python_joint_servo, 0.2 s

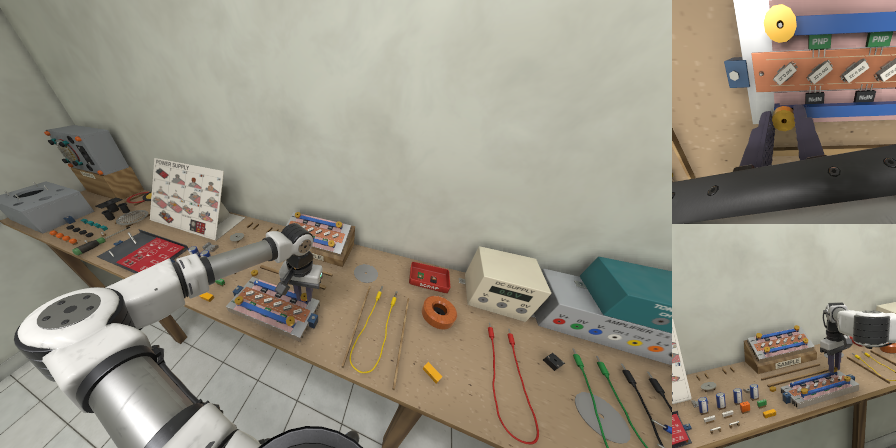R joints -52 97 99 114 87 79 144, 687 -36 59, 0 0 -100, 43 90 0, 22. Torso joints 610. Base. Camera 254 -22 637, 78 -21 -59, -25 -97 0
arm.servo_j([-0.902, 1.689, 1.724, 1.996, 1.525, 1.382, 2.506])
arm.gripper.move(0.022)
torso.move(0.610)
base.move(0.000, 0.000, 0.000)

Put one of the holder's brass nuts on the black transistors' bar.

arm.servo_j([-0.900, 1.681, 1.726, 1.992, 1.532, 1.383, 2.890])
arm.gripper.move(0.037)
